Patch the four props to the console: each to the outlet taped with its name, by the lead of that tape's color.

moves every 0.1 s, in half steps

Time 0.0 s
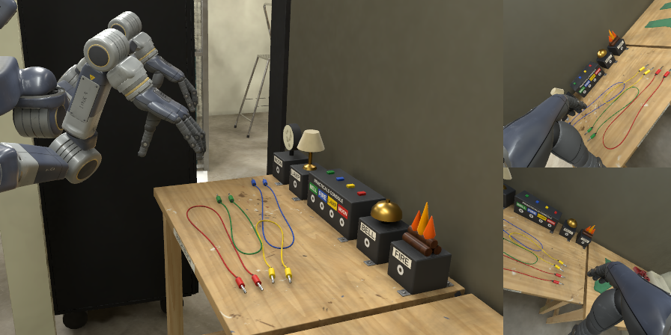C518 R460578517500600500600500505096t515488623i521606624m504606625r487607622l472604602e402589538 L446576610500600500400500495096t515512623i521394624m504394625r487393622l472396602e370569649

R497500497 L497498497
B501500503
B503500510
R499498498 B506500519
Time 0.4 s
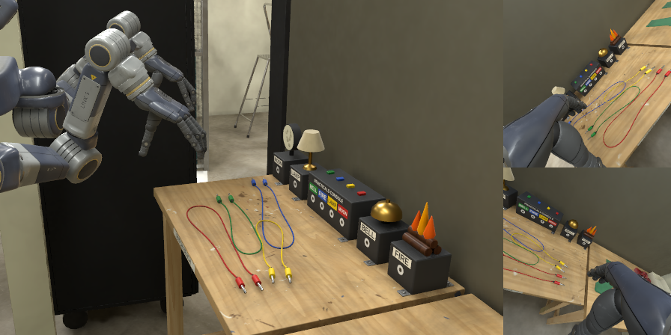C518 R461578519500600499600500507096t515488623i521606624m504606625r487607622l472604602e402589539 L445576611500600500400500493096t515512623i521394624m504394625r487393622l472396602e369569649

B509500529
B512501539
B514501547
B516501555
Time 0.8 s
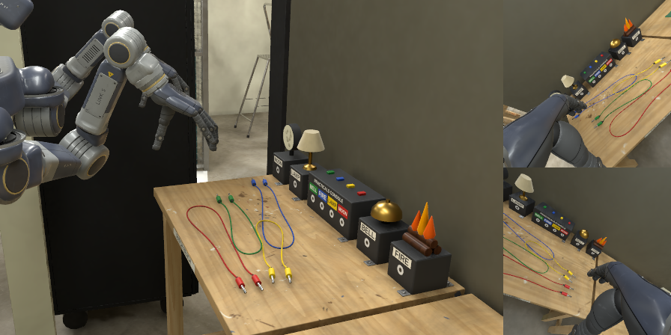C518 R466578533500600499598500519096t515488623i521606624m504606625r487607622l472604602e405589545 L439576623500600500402500481096t515512623i521394624m504394625r487393622l472396602e360569651

B518501562
B520502567
B522502572
B523502576
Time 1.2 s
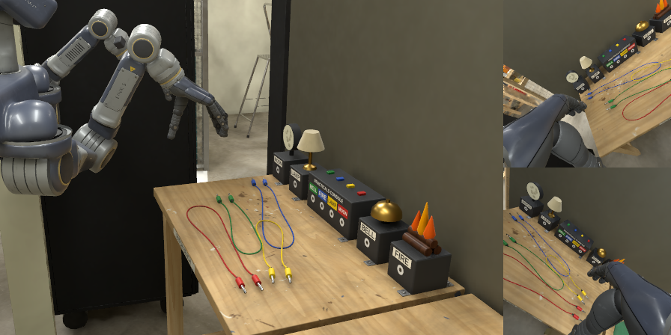C518 R470578558500600499592500539096t515488623i521606624m504606625r487607622l472604602e407589556 L424576640500600500408500460096t515512623i521394624m504394625r487393622l472396602e342569651

B524502579
B524502580
L499498496 B524502581
B524502580
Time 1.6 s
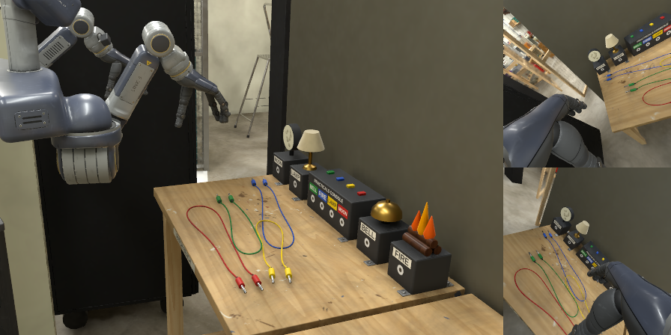C518 R468578587500600499580500561096t515488623i521606624m504606625r487607622l472604602e407589570 L403576656500600500421500439096t515512623i521394624m504394625r487393622l472396602e321569646

B523502577
B522502573
B521502569
B519501564
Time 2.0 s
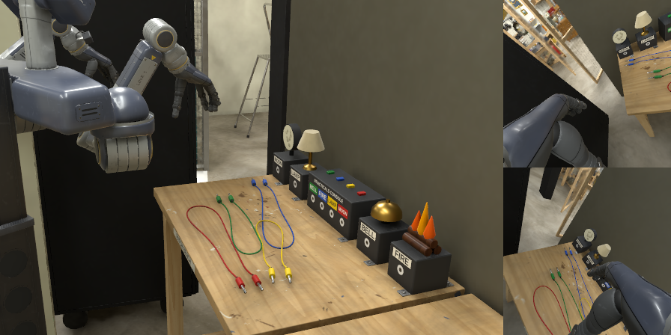C518 R460578612500600499564500577096t515488623i521606624m504606625r487607622l472604602e405589582 L382576665500600500436500423096t515512623i521394624m504394625r487393622l472396602e303569637

B517501557
B514501549
B512501541
B510500532
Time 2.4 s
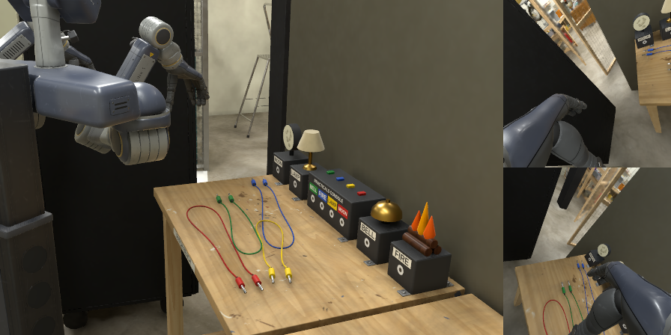C518 R451578627500600499553500585096t515488623i521606624m504606625r487607622l472604602e401589590 L367576668500600500447500415096t515512623i521394624m504394625r487393622l472396602e293569629

B507500523
B504500513
hold
hold
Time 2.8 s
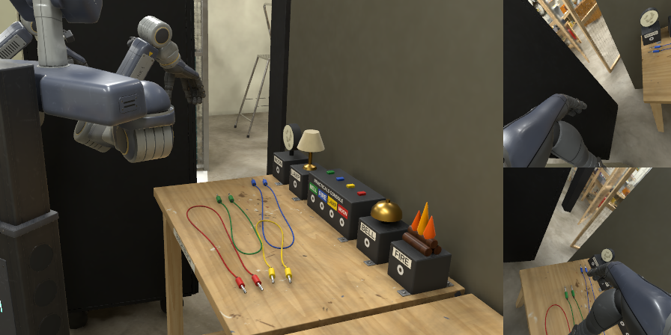C518 R450578630500600499550500587096t515488623i521606624m504606625r487607622l472604602e400589593 L364576669500600500450500413096t515512623i521394624m504394625r487393622l472396602e290569626

hold
hold
hold
hold
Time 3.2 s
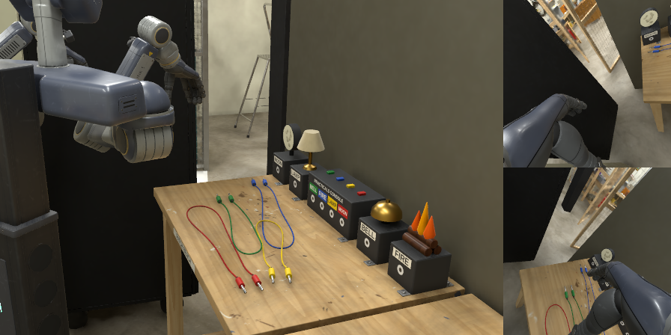C518 R450578630500600499550500587096t515488623i521606624m504606625r487607622l472604602e400589593 L364576669500600500450500413096t515512623i521394624m504394625r487393622l472396602e290569626

Ri498500500m500487500r500495501
Ri496500500m500461491r500472499l501485506
Ri495500500m501443468r501440477l505454502
Rm502452453r502441452l507436478
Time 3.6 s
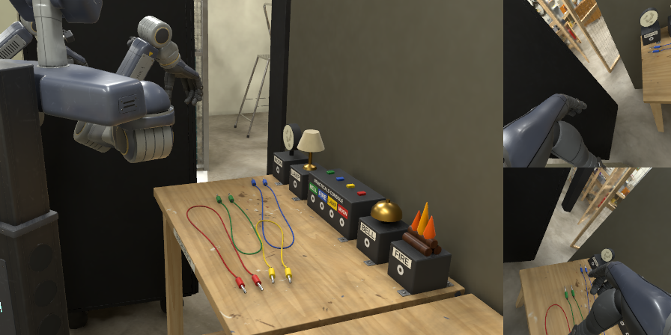C518 R450578630500600499550500587078t515488623i517605624m505557607r485560612l473573609e400589593 L364576669500600500450500413096t515512623i521394624m504394625r487393622l472396602e290569626

Ri498500500m502476459r504464447l506451454
Rm501494478r502491466l504479458
Rl501499476
Rr500501497l501501495
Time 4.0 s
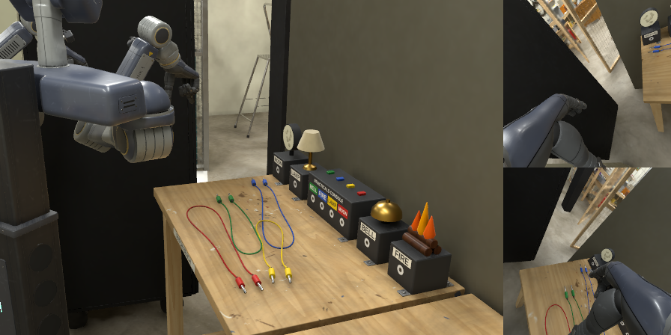C518 R450578630500600499550500587072t515488623i516605624m506544575r490540567l478538562e400589593 L364576669500600500450500413096t515512623i521394624m504394625r487393622l472396602e290569626

R506504500501502502500t500506501i499494501m500500499r500500499l501501497
R519518510503508503500t500512501i499489501r500500499e493502494
R537534522507516506500t500512501i500488501e485500489
R552552533510524509500t500513500i500487500l500500499e478496483
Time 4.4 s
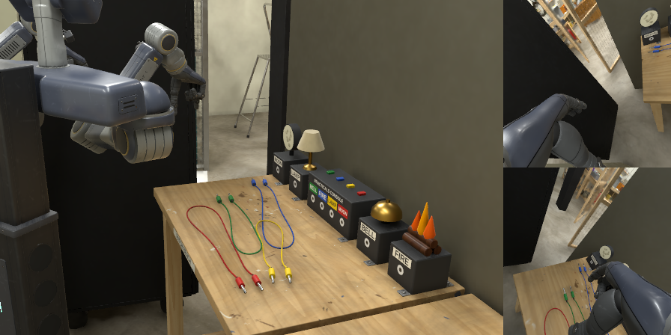C518 R455583634497600503557500582054t515499624i515593625m506544574r490540566l479539560e398589592 L364576669500600500450500413096t515512623i521394624m504394625r487393622l472396602e290569627

R563564539513528510500t500513500i500487500e487498488
R567570544513530512500t500513500i500487500e507516501
R570570547513532512500t500513500i500487500
R570570547513532512500t500512500i500488500e541548516
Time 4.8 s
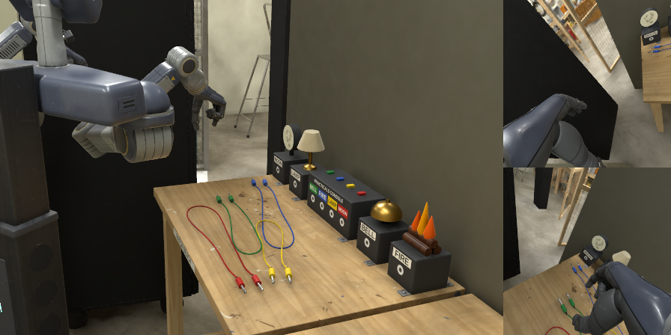C518 R469598645490599513574499567031t515515624i515577625m506544574r490540566l479539560e399592592 L364576669500600500450500413096t515512623i521394624m504394625r487393622l472396602e290569626

R570572547513532512500t500510500i500488500e543544515
R570572545513532512500t500509500i500495500
R570570545515532511500t500503500i500495500
R570570545514532509500t500503500
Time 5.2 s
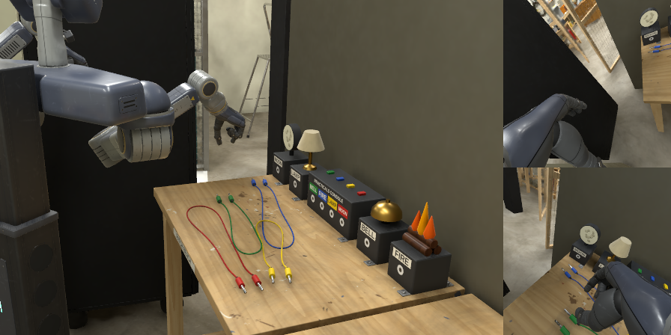C518 R484614656485596525588501548018t515524624i515569625m506544574r490540566l479539560e408599595 L364576669500600500450500413096t515512623i521394624m504394625r487393622l472396602e290569626

R568572546514530509500t500500499i500498500
R569572548514530507500t500506499i500494499m500500499r500500499l500500499e539520510
R569570548516528507500t500501500i500499500m500499500r500501500l501500500
R568570546515528505500t500504500i500495499m500500499r500500499l500500499
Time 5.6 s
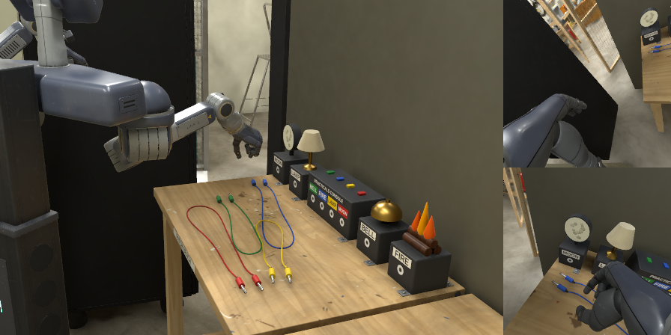C518 R498629667486592538596502529013t515527624i515565625m506543574r490540566l479539559e417604597 L364576669500600500450500413096t515512623i521394624m504394625r487393622l472396602e290569626

R568570546515526505500t500499501i500502501m500500501r500500501l501500500
R565568545514524503500i500502500
R559560539512522502500
R543546528510518503500
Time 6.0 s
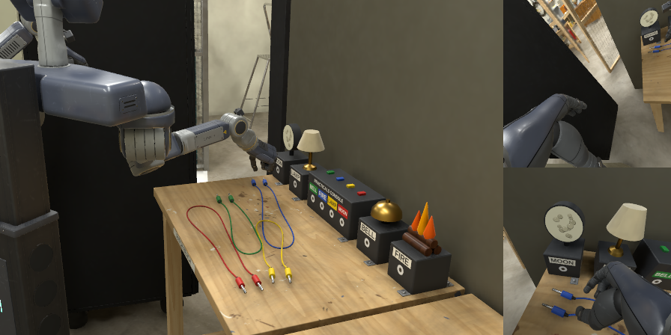C518 R511643677491588547599503512014t515526625i516567625m506544574r490540566l479539559e428608599 L364576669500600500450500413096t515512623i521394624m504394625r487393622l472396602e290569626

R528528517507512501500
hold
hold
R501498497
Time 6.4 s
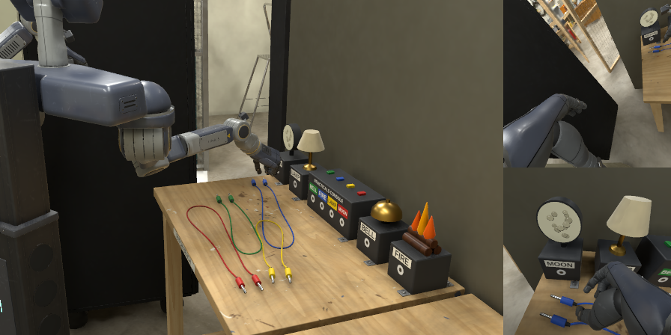C518 R514646679492587549600504509014t515526625i516567625m506544574r490540566l479539559e432608600 L364576669500600500450500413096t515512623i521394624m504394625r487393622l472396602e290569626

hold
hold
hold
hold
R500498496
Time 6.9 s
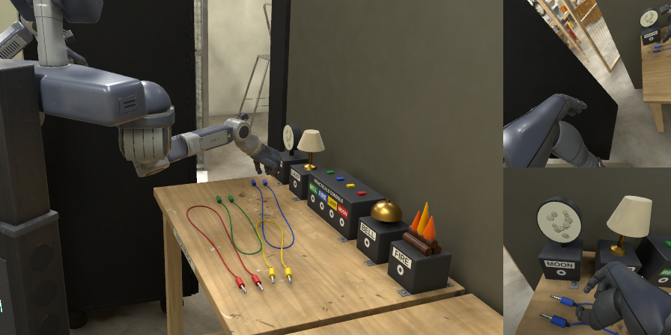C518 R514646679493587549600503509014t515526625i516567625m506544574r490540566l479539559e432608600 L364576669500600500450500413096t515512623i521394624m504394625r487393622l472396602e290569626

R501498493
hold
R501498497
hold
hold
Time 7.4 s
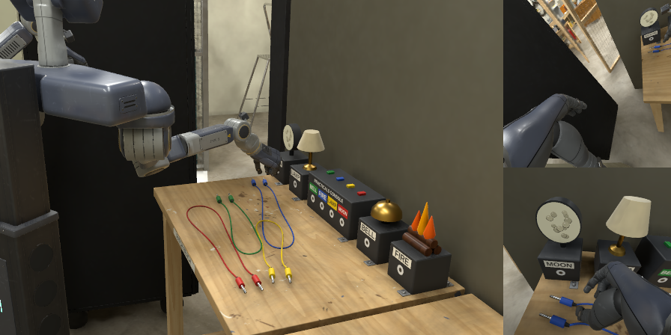C518 R514645679493587549600503509014t515526625i516567625m506544574r490540566l479539559e432608600 L364576669500600500450500413096t515512623i521394624m504394625r487393622l472396602e290569626

R500508511
R500520528500498500500
R500532539500496500500
R499540541500496500500e535494506
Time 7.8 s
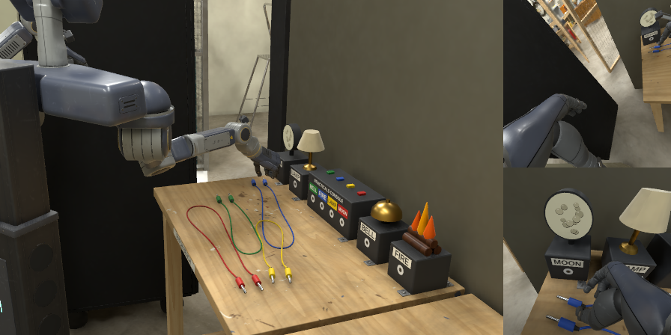C518 R514651685492587549599504511014t515526625i516567625m506544574r490540566l479539559e436608600 L364576669500600500450500413096t515512623i521394624m504394625r487393622l472396602e290569626

R498544529
R500542511
R500534500
R500522496
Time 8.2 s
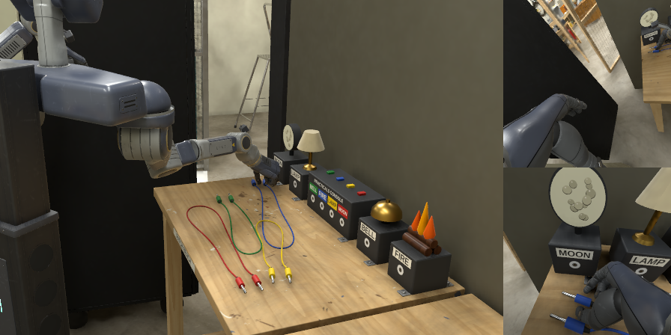C518 R514659688492587549599503511014t516526625i516566625m506544574r490540566l479539559e441609600 L364576669500600500450500413096t515512623i521394624m504394625r487393622l472396602e290569626

R499514496
Ri499502501
hold
Ri498502501
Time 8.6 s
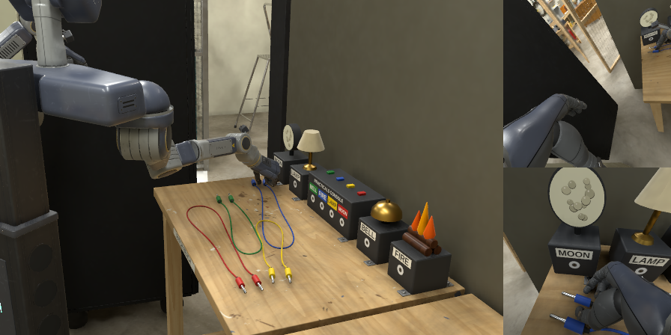C518 R514659688492586550599503511014t516526625i516565625m506544574r490540566l479539559e441610600 L364576669500600500450500413096t515512623i521394624m504394625r487393622l472396602e290569626

Rt499504500i499500501
Rt499504499i499500500
Rt500510498i501494499m500500498r500500498l500500499
R496514495499498503500t500514496i501489497m500500497r500500497l500500497
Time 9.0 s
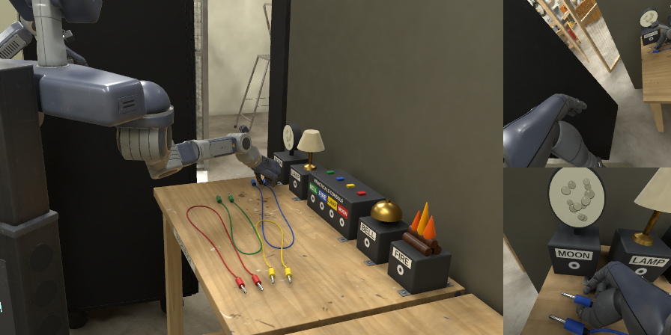C518 R515659688493586550599502511007t516532624i516564625m506544573r490540565l479539559e441610600 L364576669500600500450500413096t515512623i521394624m504394625r487393622l472396602e290569626

R494514496t500513497i501488497m500500497
Rm500500497r500500497
Rm500500497r500500497l501501497
Rt501507498i501490497m500500497
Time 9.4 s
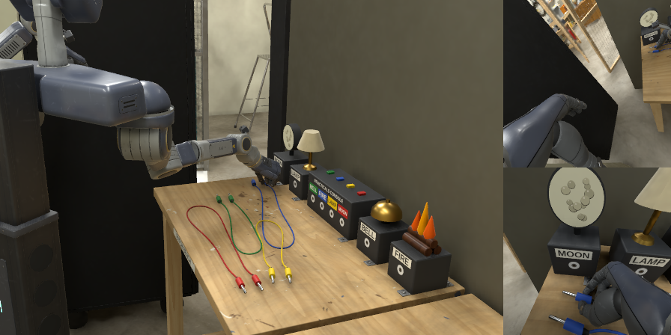C518 R515659688492586550599502512002t515536623i516561624m506544570r490540562l479539555e441610600 L364576669500600500450500413096t515512623i521394624m504394625r487393622l472396602e290569626

Rm500500497r500500497
R492514497m500500497r500500497l500500498
Rt501506499i501491498m500500497l500500498
Ri501492498m500500497r500501497l500500498
Rt500505499m500500497l500501498
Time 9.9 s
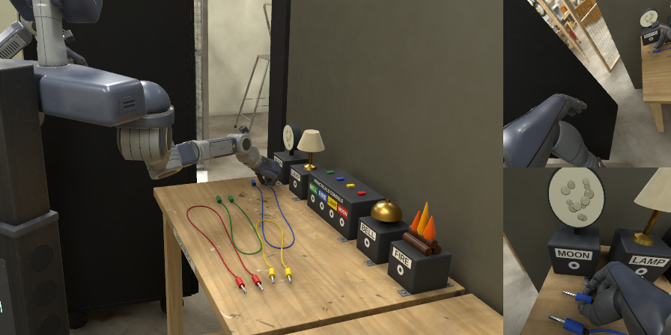C518 R515659688492586550599502511002t516536623i516561625m506544566r490540558l479540553e441610600 L364576669500600500450500413096t515512623i521394624m504394625r487393622l472396602e290569626

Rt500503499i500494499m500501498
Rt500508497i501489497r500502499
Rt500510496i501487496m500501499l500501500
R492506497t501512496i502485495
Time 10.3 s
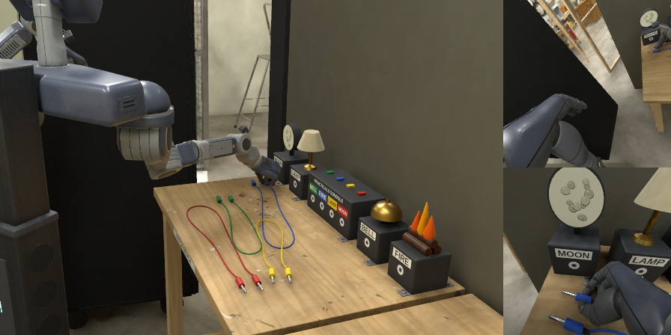C518 R515659688492586550599502511002t516536623i516561625m506545563r490542556l478541551e441610600 L364576669500600500450500413096t515512623i521394624m504394625r487393622l472396602e290569626

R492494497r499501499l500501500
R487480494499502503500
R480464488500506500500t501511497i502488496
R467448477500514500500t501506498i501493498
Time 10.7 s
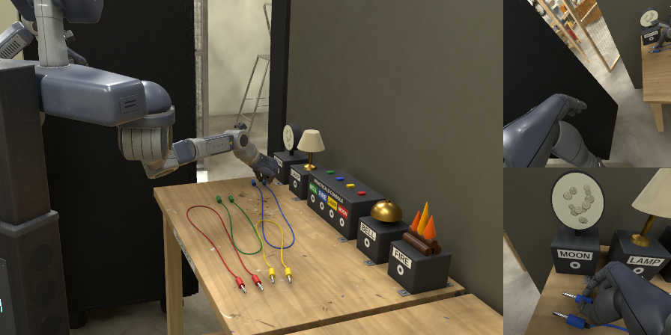C518 R512655688492587549599503510000t516541622i517553623m507545563r490543556l478542551e437610600 L364576669500600500450500413096t515512623i521394624m504394625r487393622l472396602e290569626

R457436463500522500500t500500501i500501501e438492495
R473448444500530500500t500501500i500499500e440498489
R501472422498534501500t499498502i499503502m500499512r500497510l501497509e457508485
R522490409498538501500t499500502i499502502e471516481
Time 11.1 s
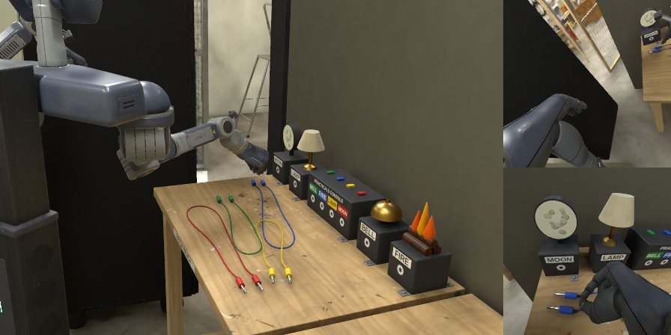C518 R507645676503587550599503489000t516541623i517554624m507544565r490542557l478541552e424610597 L363576669500600500450500413096t515512623i521394624m504394625r487393622l472396602e290569626

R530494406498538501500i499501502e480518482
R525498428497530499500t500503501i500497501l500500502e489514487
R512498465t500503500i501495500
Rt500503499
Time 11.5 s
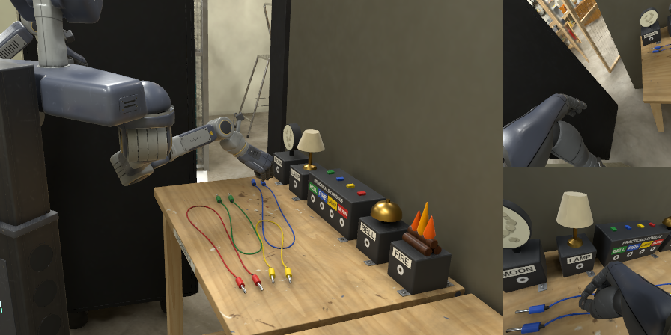C518 R512644663513587548595502469000t515541625i516555626m507544575r490540566l478539560e421613594 L364576669500600500450500413096t515512623i521394624m504394625r487393622l472396602e290569626

Rt501509497i502491497m500500498r500501499l501500499
R501494497500500500500
R501482497t500501499i500500499
R501468497t500489500i498510500m500500501r500500501
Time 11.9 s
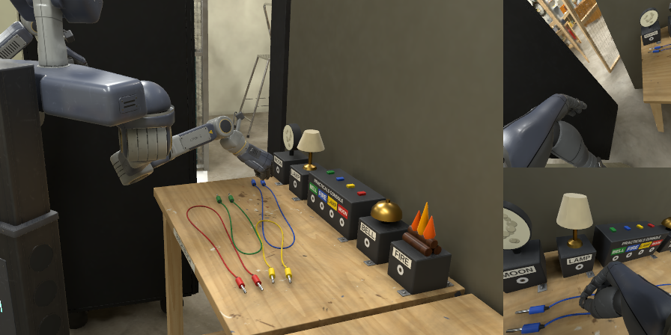C518 R512642663513587547595502469000t515542624i517553626m507544573r490541565l479539559e421612595 L364576669500600500450500413096t515512623i521394624m504394625r487393622l472396602e290569626

R500458496501502497500t500484500i498514500l500500501
R500456496
R499464498
R501476497
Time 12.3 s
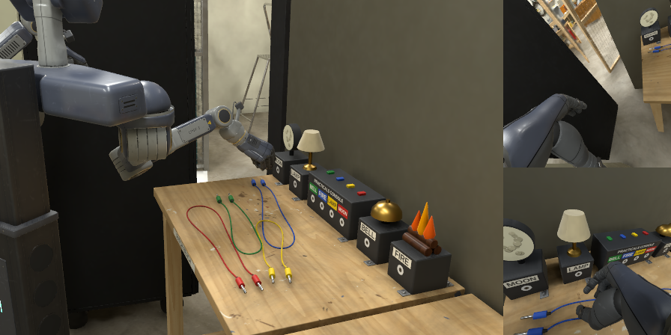C518 R512634663515587548595501468013t515527624i515566626m507544574r490540566l479539560e421609596 L364576669500600500450500413096t515512623i521394624m504394625r487393622l472396602e290569626

R501488497
hold
hold
R501506504500494500500
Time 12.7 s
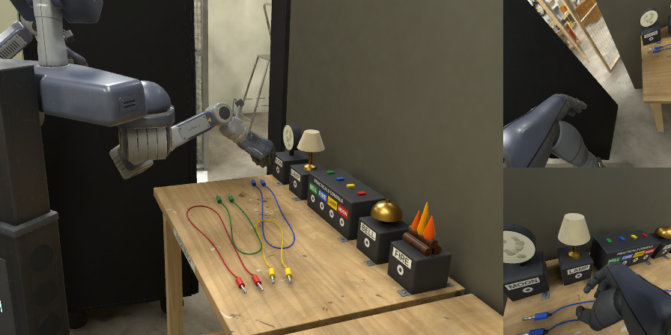C518 R512632663515587548595501468014t515526624i515567626m507544574r490540566l479539560e421608597 L364576669500600500450500413096t515512623i521394624m504394625r487393622l472396602e290569626

R501512513500486500500
R501520519501478502500
R502524527501472502500e510498504
R503528533501468502500e516496507
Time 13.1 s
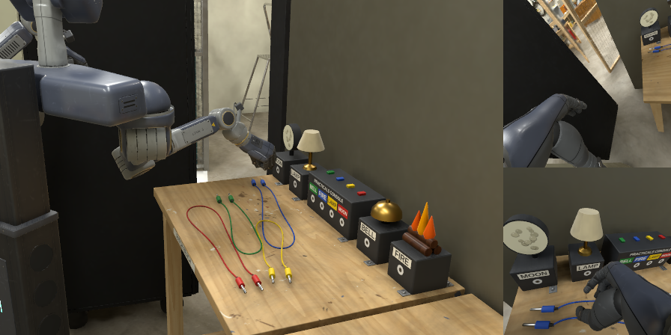C518 R512637667507587549599502483014t515526624i515567626m507544574r490540566l479539560e422609597 L364576669500600500450500413096t515512623i521394624m504394625r487393622l472396602e290569626

R503528535503466501500
R508530536503468501500
R507530534501472502500
R507524527500478500500
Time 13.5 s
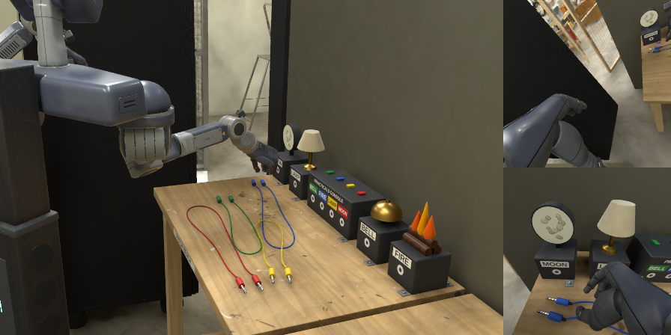C518 R512644676494587549600503507014t515526624i515567626m507544574r490540566l479539560e428609599 L364576669500600500450500413096t515512623i521394624m504394625r487393622l472396602e290569626

R506514519502486499500
R503506507
R500500500501498502500
hold
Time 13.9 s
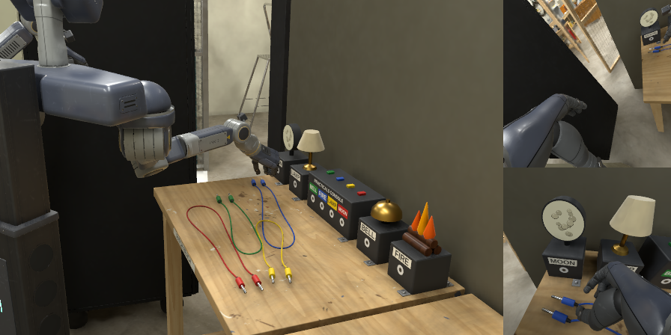C518 R513646679490587549599504514014t515526624i515567626m507544574r490540566l479539560e431609599 L364576669500600500450500413096t515512623i521394624m504394625r487393622l472396602e290569626

R503498497500500500500
R502500499t500501500i500499500
R501508514500498500500
R501518530
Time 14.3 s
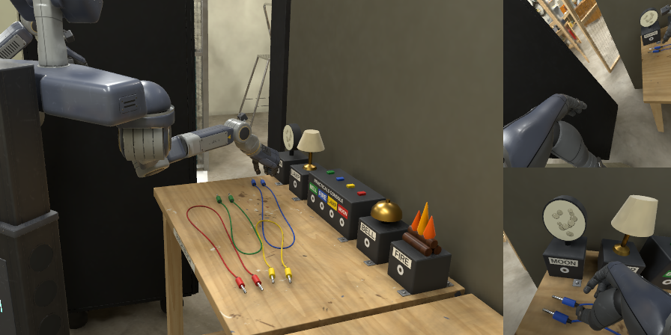C518 R513647680490587549599504514013t515527624i515566626m507544574r490540566l479539560e432609600 L364576669500600500450500413096t515512623i521394624m504394625r487393622l472396602e290569626

R501530536500496500500
R503540533
R501542519
R500538506502500499500
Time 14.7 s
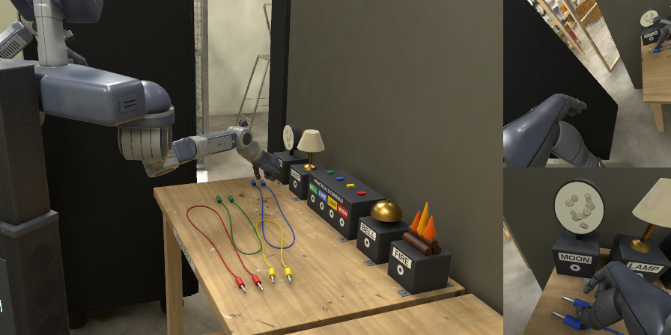C518 R513655687489587548599504516013t515527624i515566626m507544574r490540566l479539560e439609600 L364576669500600500450500413096t515512623i521394624m504394625r487393622l472396602e290569626

R499528498
R499518496
hold
hold
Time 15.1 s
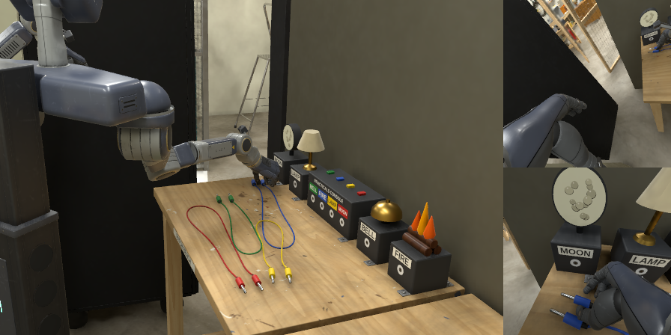C518 R513658688490586549599503516013t515527624i516566626m507544574r490540566l479539560e439611599 L364576669500600500450500413096t515512623i521394624m504394625r487393622l472396602e290569626

R499508498
hold
hold
R495506498i499500500
R492504497t500505499i500495499m500500499r500500499l500500499
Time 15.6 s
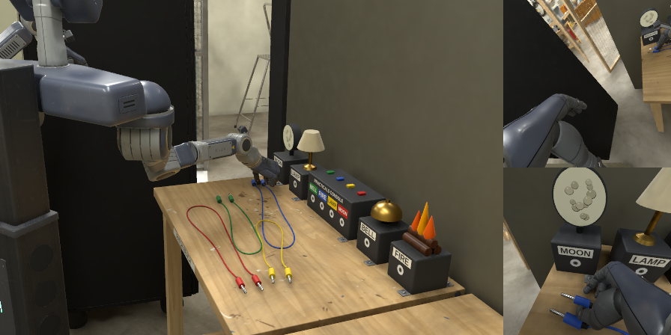C518 R513658688490586549599503516013t515527624i515566626m507544574r490540566l479539560e440611599 L364576669500600500450500413096t515512623i521394624m504394625r487393622l472396602e290569626

Rt501509498i501491498m500500497r500500497l500500497e495494504
Rt501513497i502486496l501500497
Rm500500497r500500497l501501497
Rt500508498m500500497r500500497l501501497
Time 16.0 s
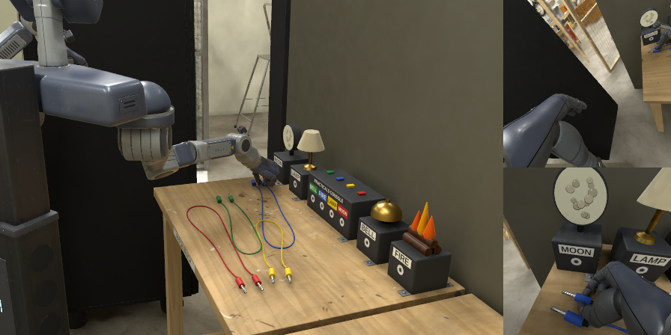C518 R512659688489586549599503516003t516534623i516559624m507544571r490540563l479540556e439610600 L364576669500600500450500413096t515512623i521394624m504394625r487393622l472396602e290569626

Rt500506498i501494498m500500497
R499504496t500504499i501496499m500500497r500500497l500500498
Rt500502500i500498500m500500497r500501497l500500498
R499506496t499500500i499499500m500500497l500501498
